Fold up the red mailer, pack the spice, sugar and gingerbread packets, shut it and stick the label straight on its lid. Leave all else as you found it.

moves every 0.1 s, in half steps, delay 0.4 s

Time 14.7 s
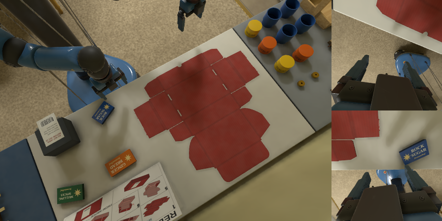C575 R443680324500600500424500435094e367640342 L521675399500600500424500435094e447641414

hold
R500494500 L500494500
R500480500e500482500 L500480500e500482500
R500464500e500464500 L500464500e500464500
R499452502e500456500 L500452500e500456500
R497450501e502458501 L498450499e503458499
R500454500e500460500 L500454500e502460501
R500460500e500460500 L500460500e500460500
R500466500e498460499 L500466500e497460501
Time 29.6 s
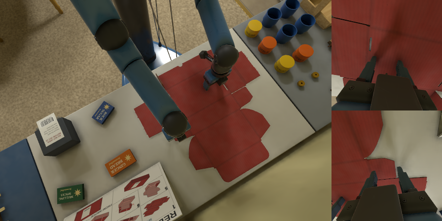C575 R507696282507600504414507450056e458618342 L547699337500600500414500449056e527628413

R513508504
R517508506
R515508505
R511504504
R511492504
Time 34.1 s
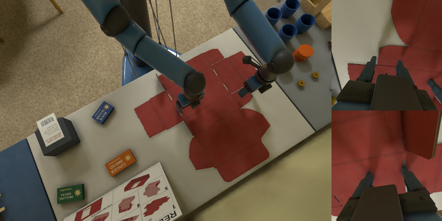C575 R519699313500600500413500450080e457625359 L583695326493600497413492451056e547615393

hold
L502504494
L503506492
hold
hold
L503506499
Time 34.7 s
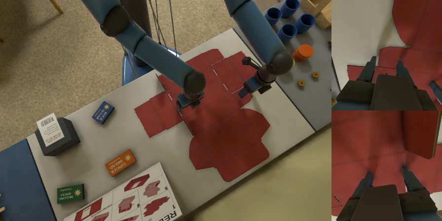C575 R519699313500600500413500450080e457625359 L583695325494600496413493451056e547615393

L503522499499500502500
L503534499
L501526496
L498512493
L492512491
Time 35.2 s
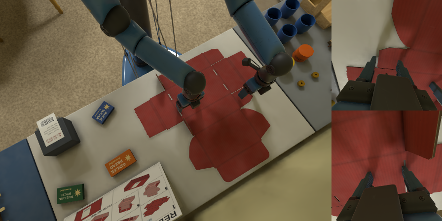C575 R519699313500600500413500450080e457625359 L583698325493600496413492451056e548614392

L487510489
L487510489
L491506491
L492496491
R499524502 L492480491
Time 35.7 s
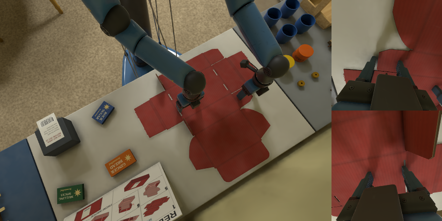C575 R519699313500600499413500450080e457625359 L582699325495600497414494450057e548614391

L487466489
L480458485
L467454478
L456456473
L446466467
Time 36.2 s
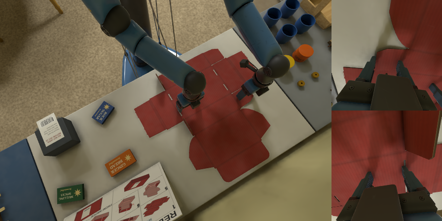C575 R519699313500600500413500451080e457625359 L581695324494600497413493450058e546615392

L439480463
L433498461
L433516461
L440536465
L449554470
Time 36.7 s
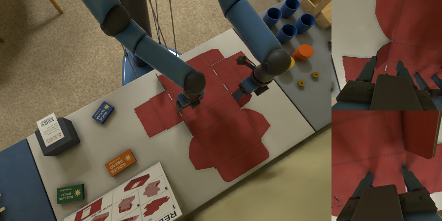C575 R519699313500600499413500451080e457624359 L569681317495600497414494450057e541616392

L465572478
L480576485
L489550488
L493528496
L501480498
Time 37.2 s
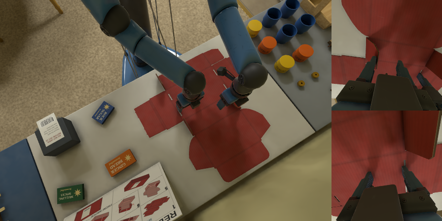C575 R519699313500600500413500451080e457625359 L555691309494600497413493450056e536613385

L506436502
L508424520
L508436545
L509462573
L509486592
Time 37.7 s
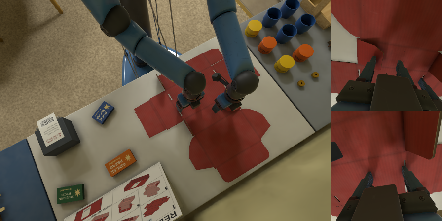C575 R519699313500600500413500451080e457625359 L554687309493600495413492451056e536614386

L509498600
L509502600
L507508599
L506512601
L504518601
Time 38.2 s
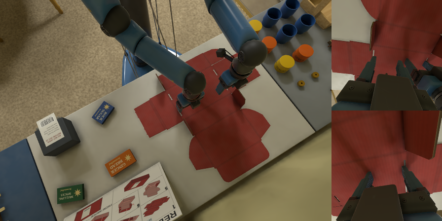C575 R519699313500600500413500451080e457625359 L555679333493600495413492451056e532625407

L503522598
L504524596
L504530590
L502556562
L500578532
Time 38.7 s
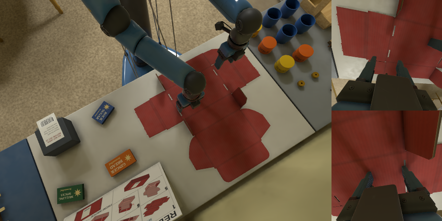C575 R519699313500600500413500451080e457625359 L556683361493600495413492451056e524631431

L501556511
hold
L503502497
hold
hold
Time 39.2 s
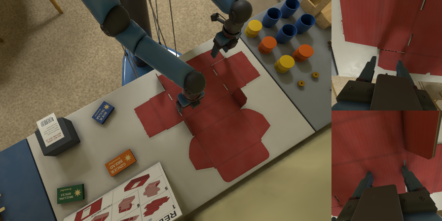C575 R519699313500600500413500451080e457625359 L556695373493600496413492451056e517631443

hold
hold
L503500497
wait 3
L501520496
L501536496
L499528496
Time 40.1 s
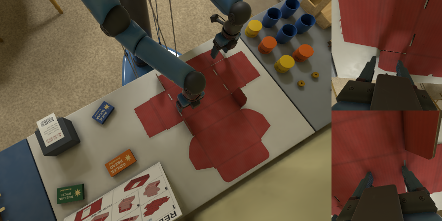C575 R519699313500600500413500451080e457625359 L556695373493600496413492451056e517631443

L496510492
L491510491
L487508489
L487508489
L492504491
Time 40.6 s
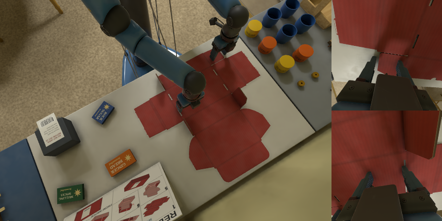C575 R519699313500600499413500451080e457624359 L556699373494600496413493450057e518631442

L494492494
L494478492
L489466490
L482458485
L471454480
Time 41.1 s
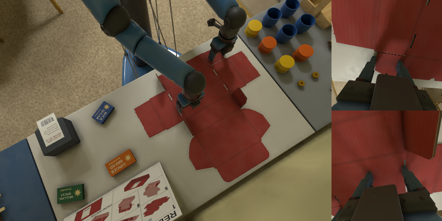C575 R519699313500600500413500451080e457625359 L554699372495600497413494451057e518631442

L460454474
L448462466
L439476461
L436494459
L436512459
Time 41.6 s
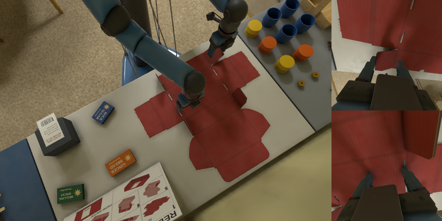C575 R519699313500600500413500450080e457625359 L549686370495600497414494450057e518631443

L441534463
L449552468
L465570478
L480576485
L489552488
